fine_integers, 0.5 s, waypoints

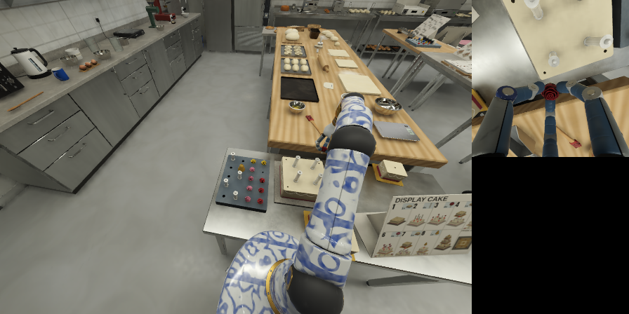R 643 -166 216, -1 1 -100, 76 65 0, 22, tips 0 -19 145, 16 10 145, -16 9 145. Base. Camera 16 165 801, 64 12 -76, 18 -98 0
64325,-16644,21593,-13030,-28457,-9,2198,0,-1896,14533,1647,1018,14520,-1622,919,14535,0,0,0

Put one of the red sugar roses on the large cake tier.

64929,-18648,14803,-13679,-28273,0,775,0,-241,13670,-432,-285,13227,660,-212,13228,31,39,-1
